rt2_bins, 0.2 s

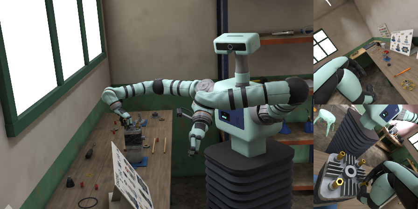R 417 -468 220, 0 0 -100, -38 92 0, 0, tips 15 29 90, 15 47 93, 6 37 55. L 550 403 413, 41 11 -91, -44 -85 -30, 13, tips 14 -21 91, 14 -57 91, 6 -36 62. Base. Camera 1076 1280 886, -42 -86 -28, -89 45 -7

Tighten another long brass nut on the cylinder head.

0 128 128 128 128 129 114 255 128 128 128 128 128 128 128 128 128 128 128 128 128 128 128 214 128 128 128 128 128 128 128 128 128 128 128 128
